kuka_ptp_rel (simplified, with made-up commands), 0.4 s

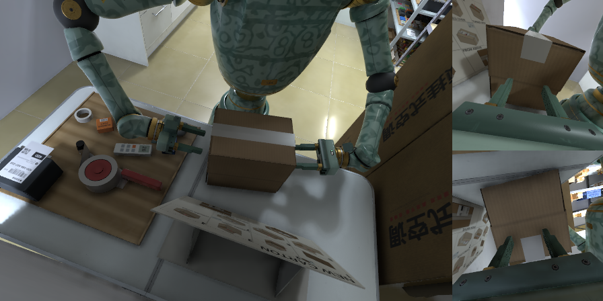R joints 57 79 -105 100 -4 59 12, 342 -274 124, 28 94 -21, -96 28 -1, 60. L joints 43 29 -59 74 152 -79 101, 424 29 105, -27 -94 -20, -96 28 1, 60. Torso joints 289. Base. Camera 771 -352 723, -53 21 -82, 20 97 12

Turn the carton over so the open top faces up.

R: PTP_REL {A1 -0.27, A2 -0.66, A3 0.14, A4 0.75, A5 0.94, A6 -1.60, A7 -0.03}
L: PTP_REL {A1 -0.96, A2 -0.90, A3 1.16, A4 0.47, A5 -1.77, A6 0.26, A7 0.86}
SET_torso({t1 1.1})
